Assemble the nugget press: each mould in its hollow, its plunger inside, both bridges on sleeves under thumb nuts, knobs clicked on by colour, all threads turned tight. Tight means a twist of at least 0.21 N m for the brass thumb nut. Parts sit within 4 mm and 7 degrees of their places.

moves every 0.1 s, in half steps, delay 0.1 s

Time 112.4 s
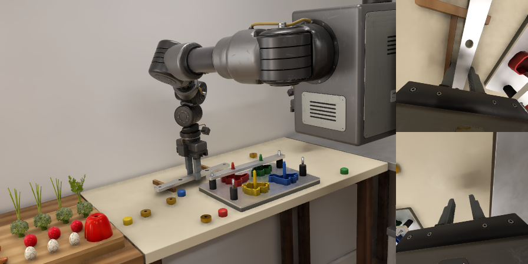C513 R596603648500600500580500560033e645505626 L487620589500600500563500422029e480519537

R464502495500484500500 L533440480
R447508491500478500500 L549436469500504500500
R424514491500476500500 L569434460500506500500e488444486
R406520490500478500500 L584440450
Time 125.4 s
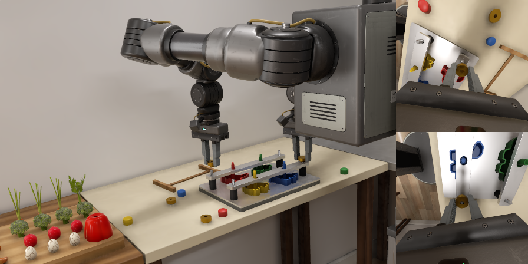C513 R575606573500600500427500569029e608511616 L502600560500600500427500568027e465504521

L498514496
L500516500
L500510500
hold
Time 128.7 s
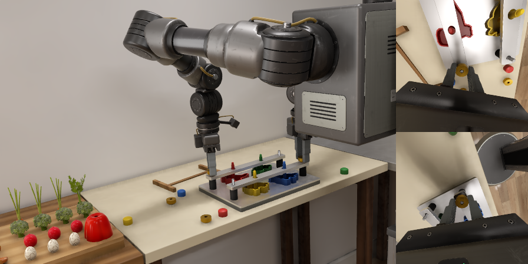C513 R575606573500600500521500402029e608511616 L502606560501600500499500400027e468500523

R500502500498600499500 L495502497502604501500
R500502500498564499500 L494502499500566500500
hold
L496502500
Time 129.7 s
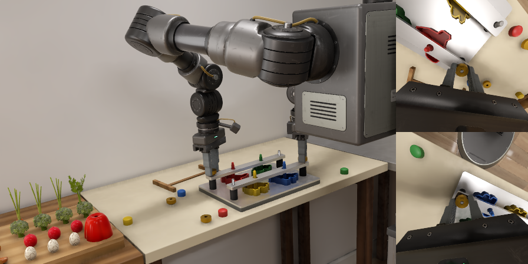C513 R575606573500600500464500407031e609513617 L502607559501600500442501419027e469498524

L497500501500498500500
R498498499500492500500e497492498 L500500500500490500500
R501498498502452501500e495488497 L502498501500452500500e500500500
R501500498502410501500 L501498498500412500500
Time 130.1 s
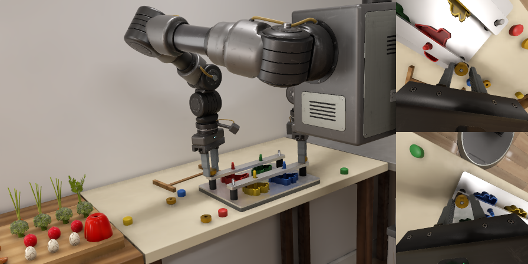C513 R575607573500600499466499406036e609513617 L501607560501600500444500417036e469498524

R500500500500390500500 L500500500500390500500
R500500500498388499500e498492499 L500502500500386500500
R500500500500386500500 L500500500500386500500
R500500500500386500500 L500500500500388500500
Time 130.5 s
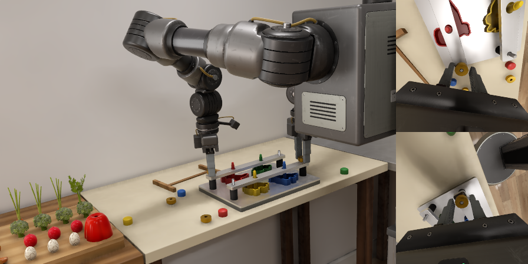C513 R575607573500600499538499408036e608511616 L501607559500600500515500401036e468501523

R500500500500384500500e497488498 L500500500500386500500e497514498
R500500500500386500500 L500500500500386500500
R500500500500386500500 L500500500500386500500
R500500500500386500500 L500500500500384500500
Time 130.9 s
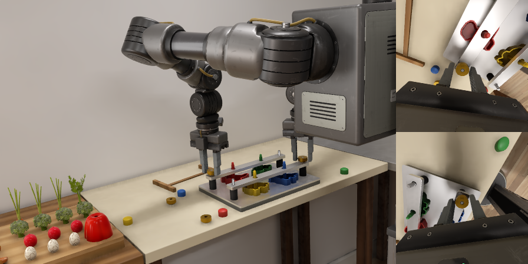C513 R575607573501600500595499467036e607509616 L501607559500600500583500445036e466504522

R500500500499386502500e496490495 L500500500500386500500
R500500500499386502500 L501500498500386500500
R500498500500386500500 L500498500500386500500e500508500
R500498500500388500500 L500500500500388500500
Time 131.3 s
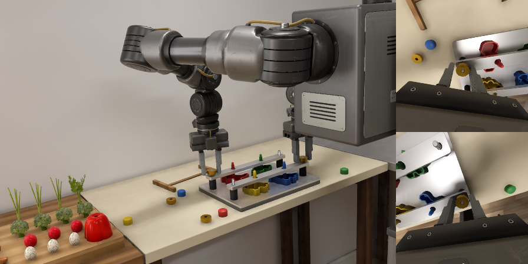C513 R575607573500600500587500550036e606507615 L501607559500600500596500527036e464509521

R500500500500388500500 L502502501500388500500
R502502501500386500500 L501502498500386500500
R500500500500386500500e498490499 L500498500500386500500
R500500500499386502500 L500498500500386500500
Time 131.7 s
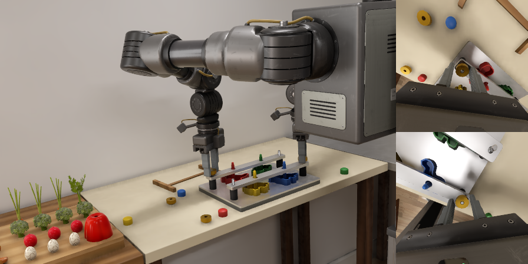C513 R575607573501600500521500598036e605506615 L501607560500600500544500590036e464512520

R501498498499386502500 L500500500500386500500e501492503
R500498500500386500500 L501500498498386499500
R500500500500386500500 L502500501498386499500e503498502
R501502498500386500500 L501502498500386500500
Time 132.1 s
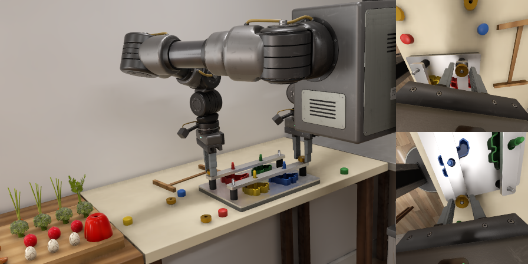C513 R575606573500600500440500580036e605504614 L501607560500600500462500593036e464512520

R500500500500386500500e496488495 L500498500500386500500e502492501
R500500500500388500500 L500498500500388500500
R500500500500386500500 L500498500500386500500e498502499
R501500498500392500483 L501500498500392500483
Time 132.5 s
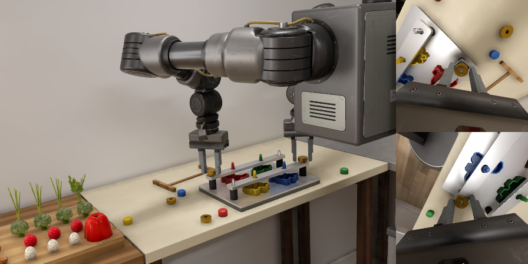C513 R575607573500600500400500509036e604502614 L501607560500600500406500534036e464512520

R500500500500432500500 L500502500500432500500
R500500500500474500500
L497500501500496500500
hold
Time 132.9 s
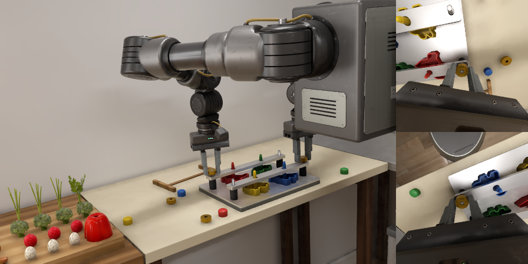C513 R575607573500600500409500459029e604502613 L502607559500600500401500483027e463514519

hold
R500500500500508500500 L497500501500508500500
R500500500500548500500 L497500501500548500500
R500500500500590500500e503506499 L497500501500592500500
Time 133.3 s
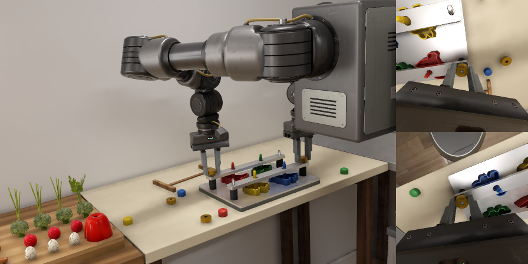C513 R575607573500600500408500460029e604502613 L502607559500600500401500484027e463514519

R500500500500610500500 L497500501500612500500e506482506
R500500500500614500500 L499500502500618500500
R500500500500614500500 L499500502500616500500
R500500500500614500500e503504502 L500500500500616500500e503480507
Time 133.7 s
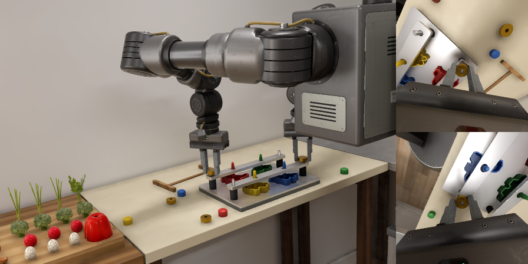C513 R575607573500600500406500533029e604503614 L501607559500600500417500555027e464511520

R500500500500614500500 L500500500500616500500
R500500500500614500500 L500500500500616500500
R500500500500612500500 L501500498500614500500e508482507
R500500500500616500500 L501500498500618500500
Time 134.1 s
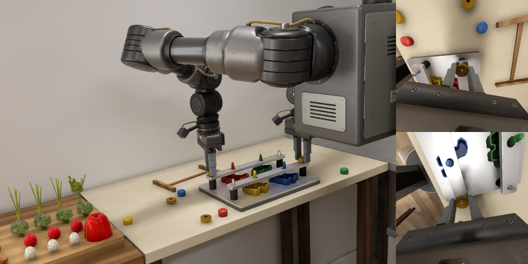C513 R575607573500600500461500592029e605505614 L501607560500600500487500599027e465508521

R500500500500614500500e500502500 L501500498500616500500
R500500500500614500500 L501500498500614500500
R501500498500616500500 L499500497500616500500e509480508
R501500498500614500500 L500500496500614500500
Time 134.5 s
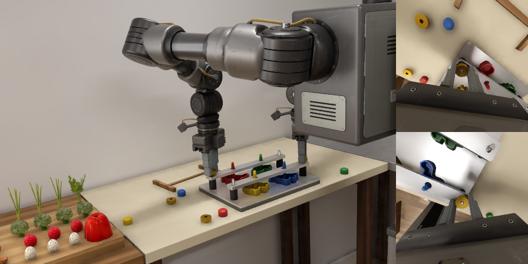C513 R575607573500600500544500590029e606506615 L501607560500600500567500574027e467504523

R501500498500614500500 L500500496500616500500
R501500498500614500500 L500500496500616500500
R501500498500614500500e503506502 L499500495500616500500e499500497
R501500498500616500500 L498500496500616500500
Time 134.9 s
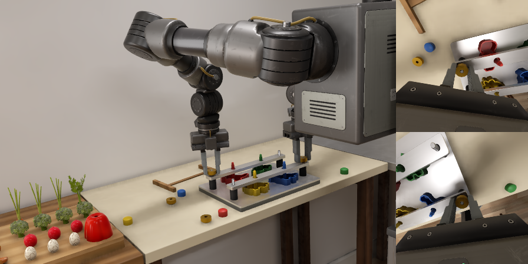C513 R575607573500600500596500527029e607509616 L502607560500600501600500500027e468500524

R501500498500616500500 L498500496500616500500
R501500498500614500500 L498500496500616500500e498504499
R501500498500614500500 L496500495500616500500
R499500497500616500500e502506501 L496500495500616500500
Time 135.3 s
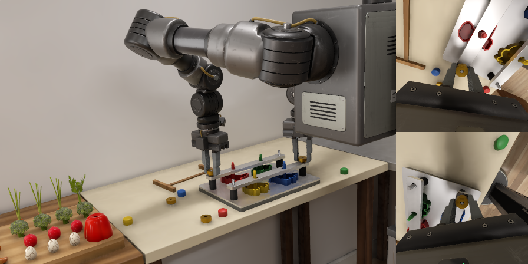C513 R575607573500600500584500446029e607510616 L502607560500600501565500424027e468500524

R498500499500616500500 L495500497499616502500e500502500
R498500499500614500500 L495500497499616502500
R498500499500614500500 L495500497500614500500
R498500499500608500500e502506501 L495500497500608500500
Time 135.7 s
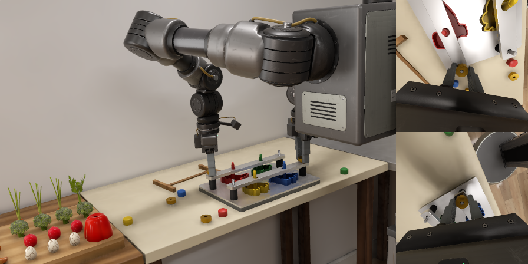C513 R575607573500600500515500401029e608512616 L502607560501600500486500401027e468500524

R498500499500568500500 L496500500502568501500
R498500499500526500500 L496500500
L496500500500504500500
hold
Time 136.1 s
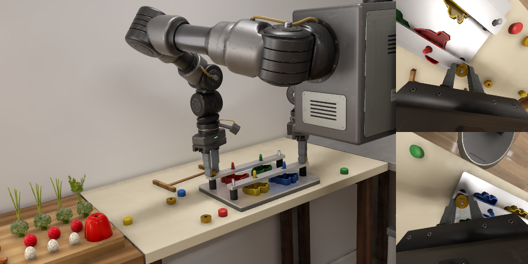C513 R575607573500600500464500407029e608513617 L502607559501600500438500421027e469498525

hold
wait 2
R500500500500500500510 L496500500500498500510
R500500500500500500507 L496500500502498501509
hold
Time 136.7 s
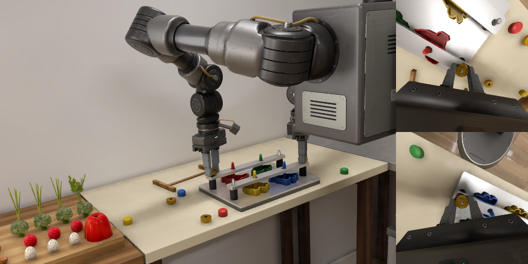C513 R575607573500600500464500407030e608513617 L502607559501600500438500422027e469498525

L497500501500498500500
R500498500500474500500 L500500500500474500500
R500498500500430500500 L502500501500430500500
R500500500500398500500e495488497 L502500501500398500500
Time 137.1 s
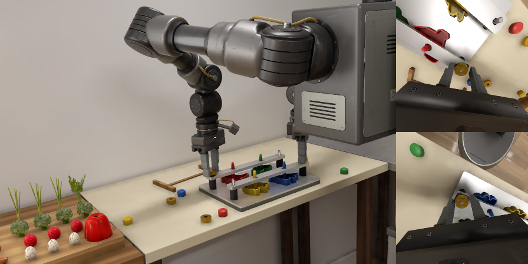C513 R575607573500600500471500404036e608513617 L501607559500600500444500417036e469499524

R500500500500386500500 L498500499500386500500
R500500500500388500500 L498498499500386500500
R501500498500386500500 L500498500500384500500
R501500498500386500500 L502500501500386500500
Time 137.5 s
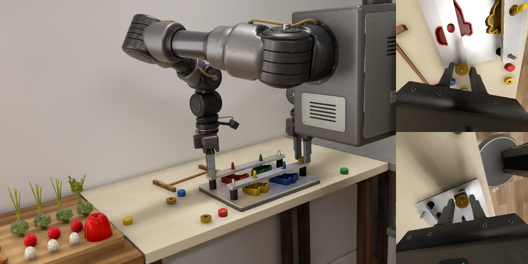C513 R575607573500600500547500412036e608511616 L501607559500600500520500402036e467503523

R500500500500386500500e495488497 L503500499500386500500e495514497
R500500500500384500500 L500500500500384500500
R500500500500386500500 L500500500500386500500
R500500500500386500500 L501502498500386500500
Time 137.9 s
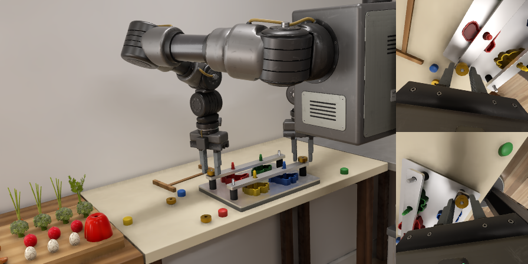C513 R575607573500600500597500477036e607509616 L501607560500600500587500450036e465506521

R500498500500386500500e495488497 L500500500500386500500e498514496
R500500500500386500500 L500500500500386500500
R500500500500386500500 L500500500500388500500
R500498500500386500500e497488498 L500500500499388502500
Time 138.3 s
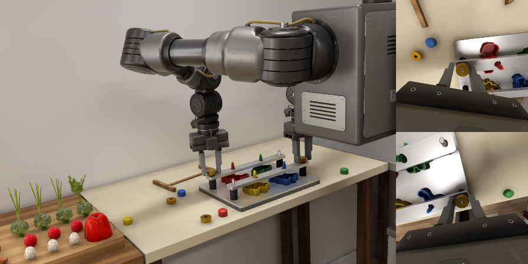C513 R575607573501600500581499558036e606508615 L501607560500600500595500532036e464510520

R500498500500386500500 L500500500499386502500
R500500500499388502500 L500498500500386500500e499508497
R500502500499386502500 L501500498500386500500e501492503
R502500501500386500500 L501500498500388500500
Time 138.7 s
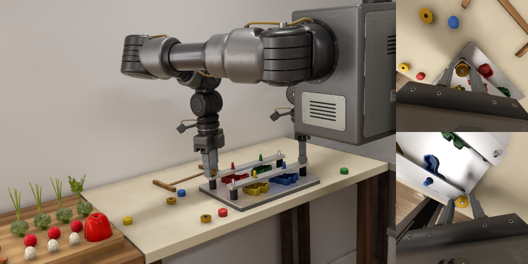C513 R575607573500600500511500599036e605506615 L501607560500600500539500592036e464513520

R500500500500386500500 L502498501500388500500e498502499
R501502498500388500500e496492495 L501502498500386500500e501504498
R500498500500386500500 L500498500500384500500e503492502
R500498500500386500500 L500498500500386500500
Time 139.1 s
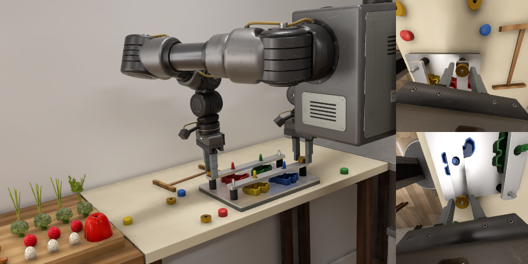C513 R575607573500600500433500574036e605504614 L501607559500600500457500590036e464513520

R501500498500386500500 L500500500500388500500e497504498
R500498500500386500500 L500500500500386500500e498500499
R500500500500386500500 L500500500500386500500e499490502
R500500500500410500483 L500500500500410500482
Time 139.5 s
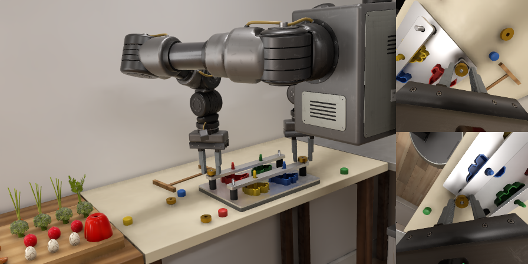C513 R575607573500600500400500499036e604502614 L501607559500600500404500529036e464513520

R500500500500456500500 L502498501500456500500
L501502498
hold
R500502500500526500500 L498502499500526500500
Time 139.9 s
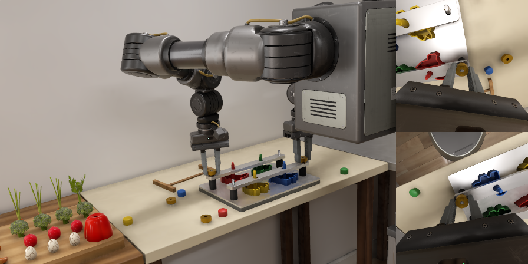C513 R575607573500600500409500459029e604502613 L502607560500600500401500488027e464512520

R500502500500572500500 L498502499500570500500
R500502500500604500500e503506502 L498502499500604500500e504484505
R500502500500616500500 L498502499500614500500
R500502500500618500500 L498502499500616500500
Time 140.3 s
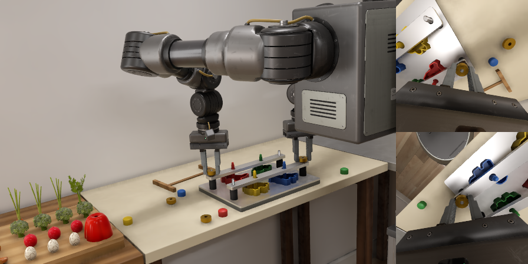C513 R575607573500600500400500501029e604502614 L502607560500600500405500530027e464511520

R500502500500618500500 L498502499500616500500e506480506
R500502500500618500500 L498502499500616500500
R500502500500616500500e500508500 L498502499500614500500
R500502500500614500500 L498502499500612500500
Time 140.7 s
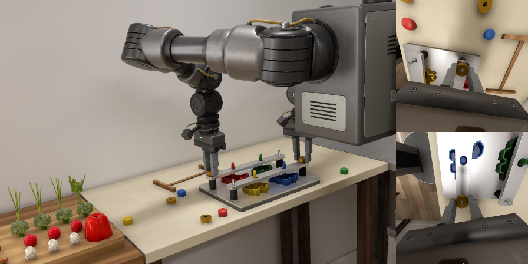C513 R575607573500600501435500576029e605505614 L502607560500600500461500592027e465507522

R500502500500616500500 L498502499500614500500
R500502500500616500500e503506502 L499502497500614500500e506482506
R500502500500616500500 L499502497500614500500
R500502500500616500500 L499502497500614500500
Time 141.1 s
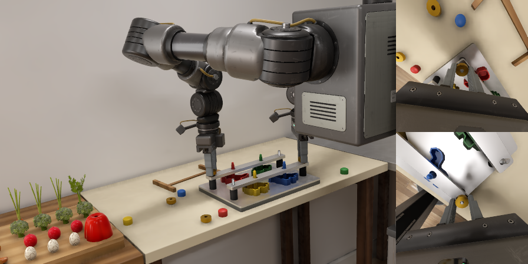C513 R575607573500600500513500599029e605506615 L502607560500600500542500591027e467504523

R500502500500616500500 L499502497500614500500e509482508
R500502500500614500500 L499502497500612500500e502490501
R500502500500614500500 L499502497500614500500e496500495
R500502500500614500500 L499502497500614500500
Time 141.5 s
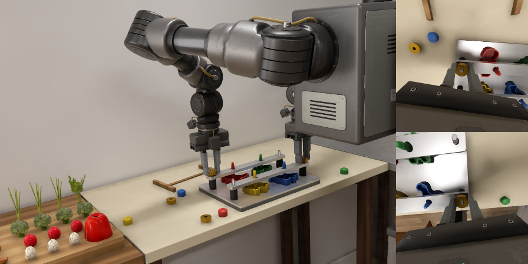C513 R575607573500600500583500555029e606508615 L502607560500600500596500529027e468500524

R500502500500616500500e502504501 L499502497500614500500
R500502500500616500500 L498502496500614500500e495504497
R500502500500616500500 L498502496500614500500
R500502500500614500500 L498502496500614500500
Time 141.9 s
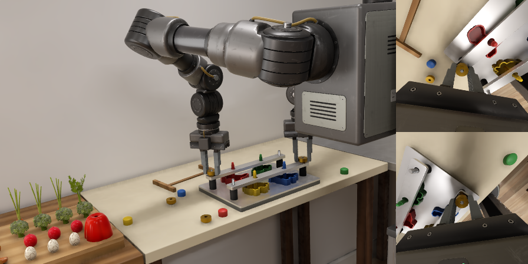C513 R575607573500600500597500474029e607509616 L502607560500600500585500448027e468500524

R500502500500616500500 L497502498500616500500e496506495
R500502500500614500500 L497502498500614500500
R500502500500614500500 L497502498500614500500
R500502500500614500500e502504501 L497502498500614500500
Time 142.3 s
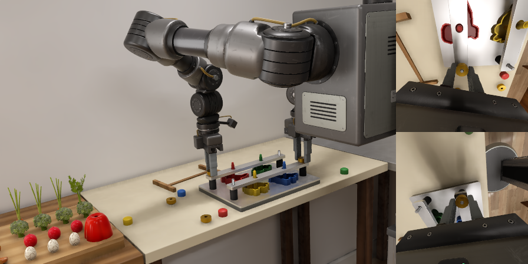C513 R575607573500600500544500410029e608511616 L502607560500600500517500401027e468500524

R500502500500616500500 L497502498500614500500
R500502500500588500500 L497502498500588500500
R500502500500544500500 L497502498500544500500
hold
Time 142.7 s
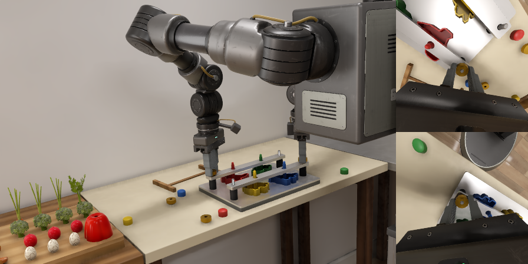C513 R575607573500600500468500405029e608513617 L502607560500600500443500418027e470497525

hold
R500502500500500500510 L497502498500500500510
R500502500500500500507 L498502499500498500509
L498502499500498500500
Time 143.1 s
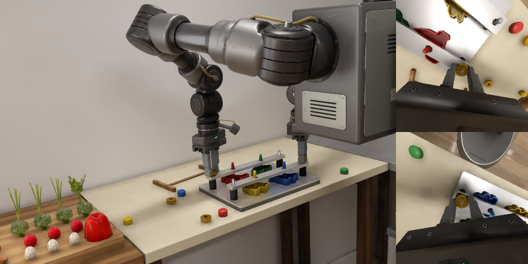C513 R575607573500600500463500407029e608513617 L502607560500600500438500421027e470497525

hold
R500498500500490500500 L500500500500492500500
R501498498500452500500 L500498500500452500500
R501500498500410500500 L502498501500410500500
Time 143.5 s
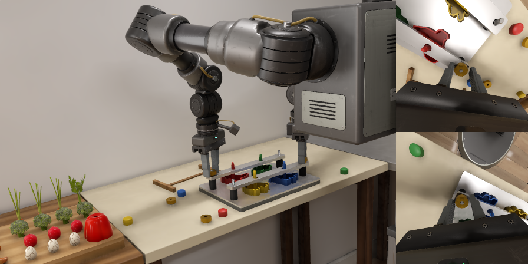C513 R575607573500600500470500405036e608513617 L501607559500600500444500417036e470498525

R500500500500388500500e497490498 L500500500500388500500
R500500500500384500500 L500500500500384500500e492516493
R500498500500384500500 L500500500500384500500
R500498500500384500500 L500500500500384500500
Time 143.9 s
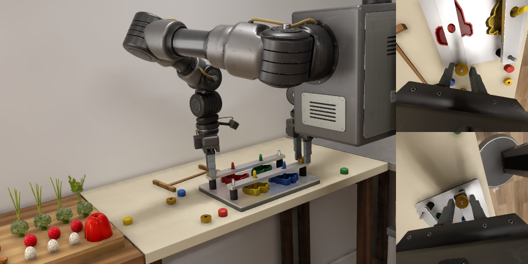C513 R575607573500600500548500412036e608511616 L501607560501600500521500402036e468501523

R500500500500384500500e495492497 L500500500500384500500
R500500500500384500500 L500500500499384502500
R500500500500384500500 L500500500499384502500e495514497
R500500500500384500500 L500500500502384501500
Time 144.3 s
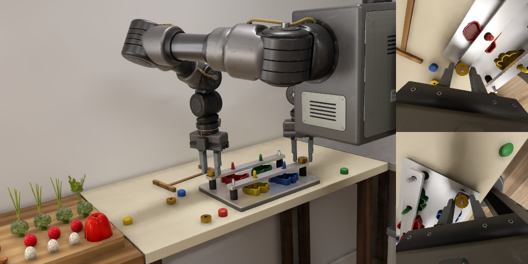C513 R575607573500600500598499478036e607510616 L501607559500600500588500452036e466505522

R500500500500384500500e493488496 L500500500502384501500
R500500500500386500500 L501500498500386500500
R500500500500384500500 L500500500500384500500e498510499
R500500500499384502500 L500502500500384500500
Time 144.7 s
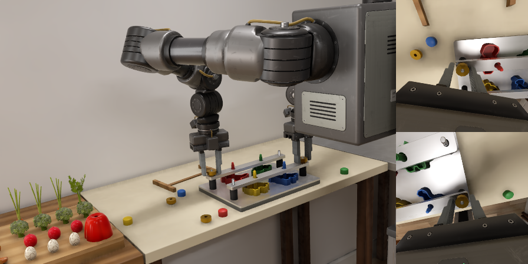C513 R575607573501600500580499560036e606508615 L501607559500600500594500535036e465509521

R500500500499384502500e496490495 L502500501500384500500
R502500501500386500500 L501500498500386500500
R500498500500384500500 L500500500500384500500
R499500497500384500500 L500500500500386500500
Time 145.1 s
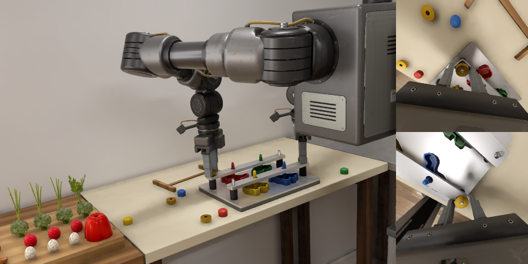C513 R575607574500600500507500600036e605506615 L501607559500600500535500594036e464512520

R500500500500384500500e497490498 L500500500500384500500e502494501
R500500500500386500500 L501500498500384500500e501484503
R502500501500384500500 L500498500500384500500
R501500498499390502483 L500500500500392500483
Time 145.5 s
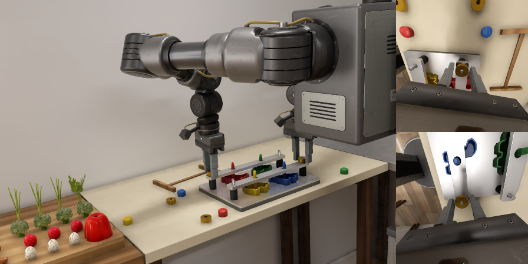C513 R575607573500600501429500571036e604504614 L501607559500600500451500587036e464512520

R500500500499432502500 L500500500500434500500
R500500500500476500500 L500500500500476500500
hold
L500500500500500500500
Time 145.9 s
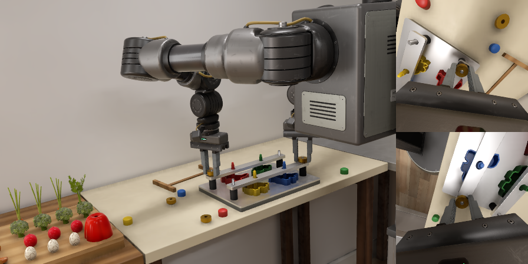C513 R575607573499600500407499536029e605504614 L501607559500600500421500561027e463514520

hold
R500500500500508500500 L500500500500508500500
R500500500500546500500 L500500500500542500500
R500500500500586500500e498500499 L500500500500580500500e504484505
R500500500500606500500 L500500500500598500500
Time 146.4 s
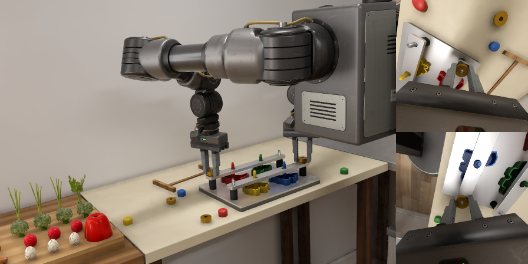C513 R575607573499600500413499549029e605504614 L501607559500600500429500570027e463514520

R500500500498608499500 L500500500500600500500
R500500500498610499500 L500500500500602500500
R502500501500610500500e502506501 L501500498500602500500e506482506
R502500501500610500500 L501500498500602500500
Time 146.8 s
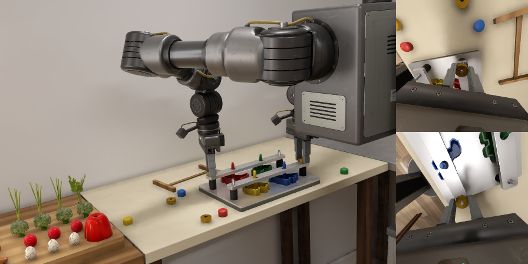C513 R575607573500600500474499596029e605506615 L501607560500600500495500600027e464511520

R502500501500610500500 L501500498500602500500
R501500498500610500500 L501500498500604500500
R501500498498610499500e503506502 L502500497500602500500
R501500498498608499500 L500500496500602500500e505482503
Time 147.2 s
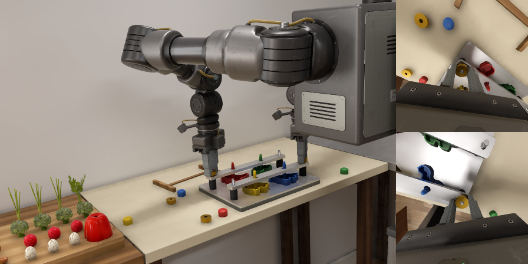C513 R575607573500600501553499585029e606508615 L501607560500600500566500576027e465508522

R501500498500608500500 L500500496500602500500
R501500498500610500500 L500500496500602500500
R501500498500612500500e502506501 L499500495500602500500
R501500498500610500500 L499500495500600500500
